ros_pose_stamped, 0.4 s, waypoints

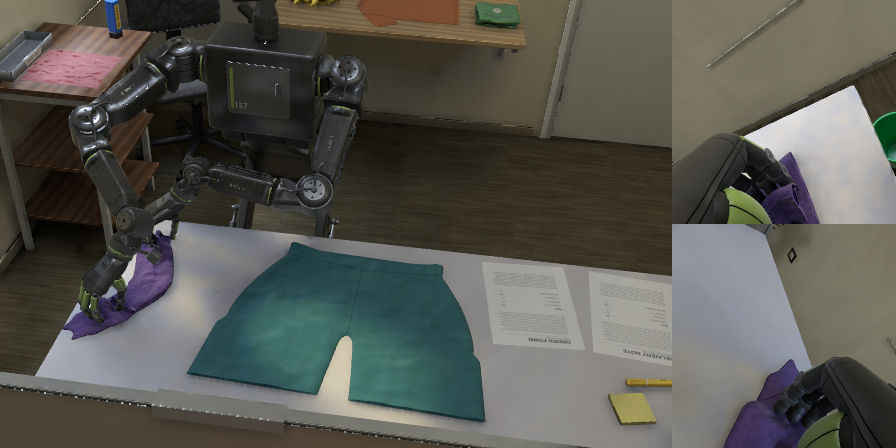R 618 -223 758, 0 0 -100, 82 -58 0, 36, tips 15 22 125, 21 73 126, 4 74 126, -13 77 123, -29 78 111. L 322 -205 759, 1 1 -100, -37 93 1, 33, tips 15 -23 125, 21 -71 126, 4 -72 125, -13 -73 123, -29 -75 111. Base. Camera 1849 489 2027, -79 -13 -60, -19 98 4
right_pose: {position: {x: 0.6175, y: -0.2227, z: 0.7583}, orientation: {x: -0.889, y: -0.459, z: 0.001, w: 0.002}}
right_gripper: {position: 0.0360}
right_thumb: {thumb_x: 0.0150, thumb_y: 0.0221, thumb_z: 0.1245}
right_index: {index_x: 0.0211, index_y: 0.0726, index_z: 0.1261}
right_middle: {middle_x: 0.0038, middle_y: 0.0737, middle_z: 0.1256}
right_ring: {ring_x: -0.0129, ring_y: 0.0769, ring_z: 0.1230}
right_little: {little_x: -0.0288, little_y: 0.0776, little_z: 0.1106}
left_pose: {position: {x: 0.3220, y: -0.2048, z: 0.7592}, orientation: {x: -0.188, y: 0.982, z: 0.005, w: 0.005}}
left_gripper: {position: 0.0333}
left_thumb: {thumb_x: 0.0152, thumb_y: -0.0231, thumb_z: 0.1245}
left_index: {index_x: 0.0213, index_y: -0.0711, index_z: 0.1263}
left_middle: {middle_x: 0.0035, middle_y: -0.0716, middle_z: 0.1251}
left_ring: {ring_x: -0.0133, ring_y: -0.0731, ring_z: 0.1227}
left_little: {little_x: -0.0293, little_y: -0.0748, little_z: 0.1107}
base: {forward: 0.0000, left: 0.0000, turn_left: 0.000}

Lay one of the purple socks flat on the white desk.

right_pose: {position: {x: 0.6222, y: -0.2260, z: 0.7564}, orientation: {x: -0.888, y: -0.459, z: 0.001, w: 0.002}}
right_gripper: {position: 0.0701}
right_thumb: {thumb_x: 0.0156, thumb_y: 0.0044, thumb_z: 0.1233}
right_index: {index_x: 0.0203, index_y: 0.0857, index_z: 0.1247}
right_middle: {middle_x: 0.0046, middle_y: 0.0893, middle_z: 0.1239}
right_ring: {ring_x: -0.0126, ring_y: 0.0782, ring_z: 0.1219}
right_little: {little_x: -0.0271, little_y: 0.0806, little_z: 0.1089}
left_pose: {position: {x: 0.3221, y: -0.2047, z: 0.7592}, orientation: {x: -0.188, y: 0.982, z: 0.005, w: 0.005}}
left_gripper: {position: 0.0494}
left_thumb: {thumb_x: 0.0152, thumb_y: -0.0141, thumb_z: 0.1245}
left_index: {index_x: 0.0213, index_y: -0.0791, index_z: 0.1253}
left_middle: {middle_x: 0.0042, middle_y: -0.0788, middle_z: 0.1250}
left_ring: {ring_x: -0.0123, ring_y: -0.0791, ring_z: 0.1217}
left_little: {little_x: -0.0279, little_y: -0.0802, little_z: 0.1096}
base: {forward: -0.0001, left: -0.0002, turn_left: 0.000}
